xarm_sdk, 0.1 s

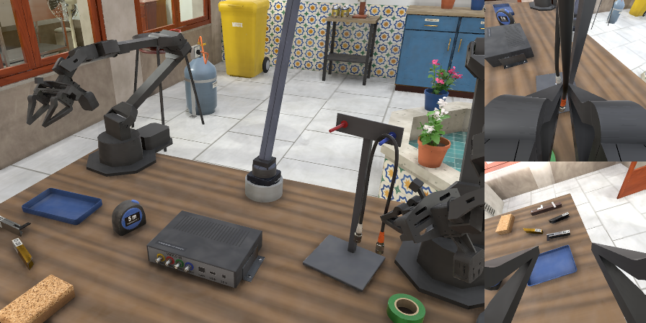R 294 -475 203, 76 6 -65, -3 -99 -13, 66. L 166 350 140, -30 -75 -58, -93 36 1, 5. Camera 839 458 575, -76 -47 -45, -53 85 0
right.set_servo_cartesian([294.0, -475.0, 203.0, -169.1, -48.5, -9.7])
right.set_gripper_position(850)
left.set_servo_cartesian([166.0, 350.5, 140.0, 178.7, -54.2, -110.0])
left.set_gripper_position(66)

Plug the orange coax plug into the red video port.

right.set_servo_cartesian([294.0, -474.9, 203.1, -169.1, -48.5, -9.7])
left.set_servo_cartesian([166.0, 350.7, 140.1, 178.7, -54.2, -110.0])
left.set_gripper_position(0)
